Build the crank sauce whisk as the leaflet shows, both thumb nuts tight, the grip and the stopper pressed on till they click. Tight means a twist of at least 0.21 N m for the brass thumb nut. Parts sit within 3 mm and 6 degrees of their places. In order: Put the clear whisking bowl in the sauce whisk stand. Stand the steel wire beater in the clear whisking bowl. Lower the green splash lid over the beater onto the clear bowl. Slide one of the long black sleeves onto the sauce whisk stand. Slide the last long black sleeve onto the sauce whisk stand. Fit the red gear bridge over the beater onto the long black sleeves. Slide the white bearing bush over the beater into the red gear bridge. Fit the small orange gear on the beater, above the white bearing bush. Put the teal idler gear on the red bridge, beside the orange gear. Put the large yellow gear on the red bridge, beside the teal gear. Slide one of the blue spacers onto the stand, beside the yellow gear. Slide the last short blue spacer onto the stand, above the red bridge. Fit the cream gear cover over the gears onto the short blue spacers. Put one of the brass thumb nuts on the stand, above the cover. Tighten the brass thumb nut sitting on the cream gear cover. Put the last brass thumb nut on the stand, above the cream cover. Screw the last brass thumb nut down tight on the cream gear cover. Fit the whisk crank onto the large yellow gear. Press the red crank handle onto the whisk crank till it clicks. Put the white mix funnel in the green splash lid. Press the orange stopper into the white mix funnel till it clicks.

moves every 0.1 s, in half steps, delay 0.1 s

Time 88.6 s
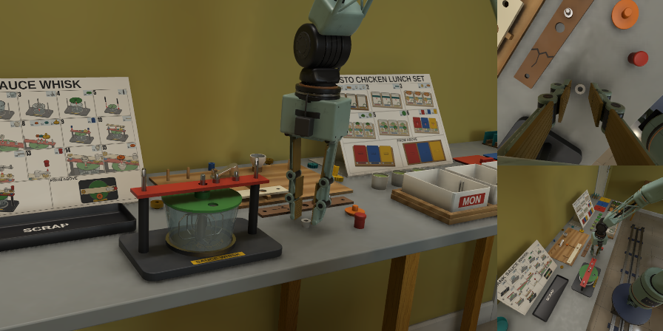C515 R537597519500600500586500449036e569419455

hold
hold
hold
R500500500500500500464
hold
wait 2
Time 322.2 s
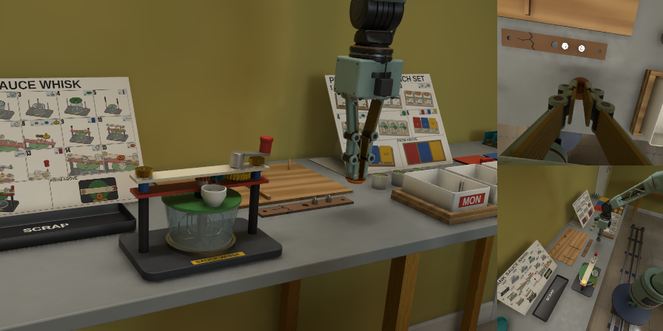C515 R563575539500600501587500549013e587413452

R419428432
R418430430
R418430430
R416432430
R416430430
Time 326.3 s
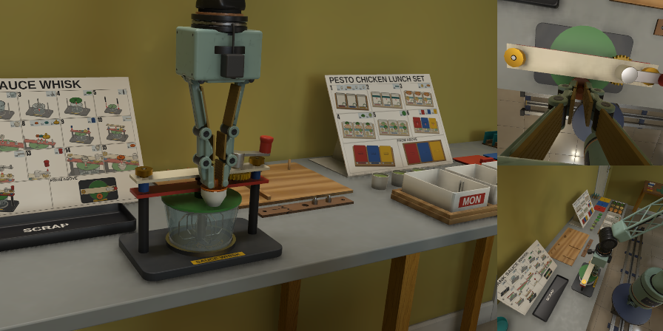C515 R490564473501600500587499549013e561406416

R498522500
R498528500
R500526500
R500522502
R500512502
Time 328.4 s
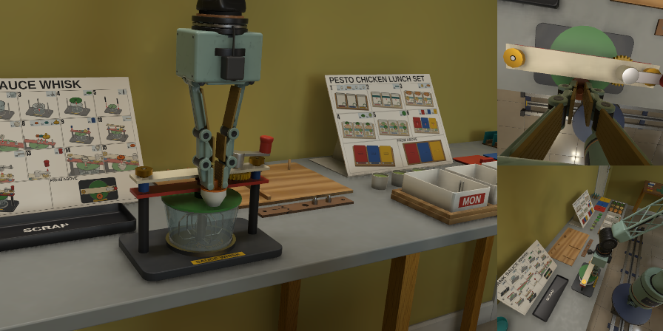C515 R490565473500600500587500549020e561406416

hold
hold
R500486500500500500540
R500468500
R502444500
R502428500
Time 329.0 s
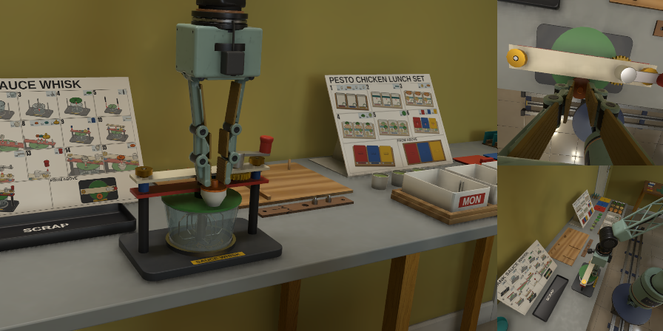C515 R489562473500600500587500549030e562405414

R503410497
R509402494
R533408475
R554426460
R557450457
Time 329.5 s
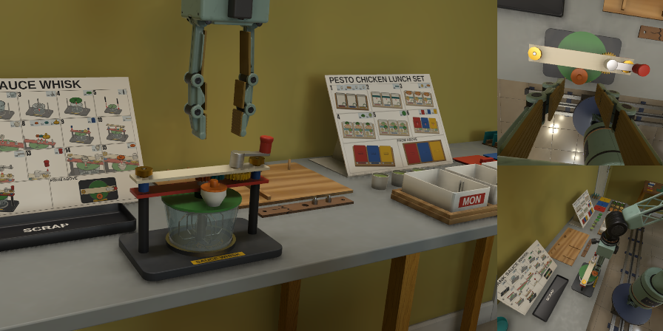C515 R492540471500600501587500549061e575400405

R544472468
R523488484
hold
R501502498497500497500
R500502500
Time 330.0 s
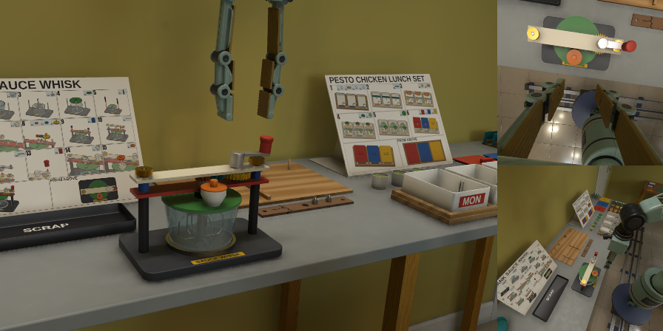C515 R502532464499600501587500549061e586398396

hold
R500500500
hold
hold
hold
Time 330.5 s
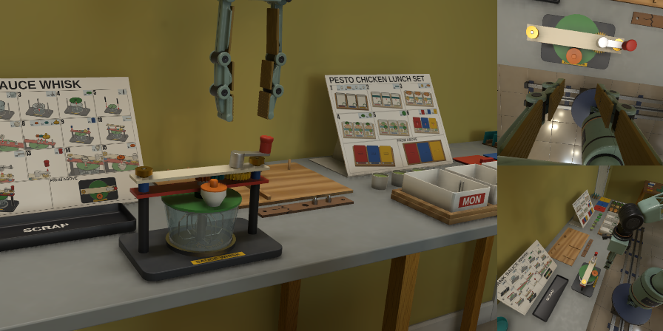C515 R502532464500600500587500549061e585398397

hold
hold
hold
hold
hold
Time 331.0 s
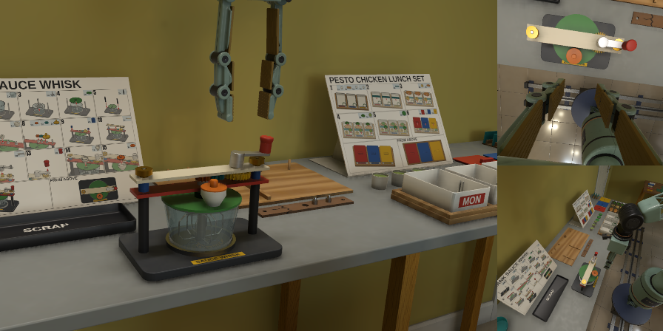C515 R502532464500600500587500549061e585398397

done
